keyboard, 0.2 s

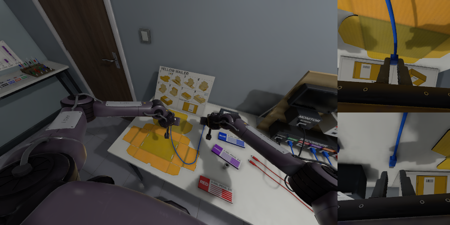R 254 603 487, 12 77 62, -98 0 18, 23. L 25 581 483, 17 77 62, -96 0 27, 14. Base. Head 24 46. Camera 658, 0 72 69, 100 0 0

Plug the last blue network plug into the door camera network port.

R> d2 f6 w2 i1 e3 z3 L> x14
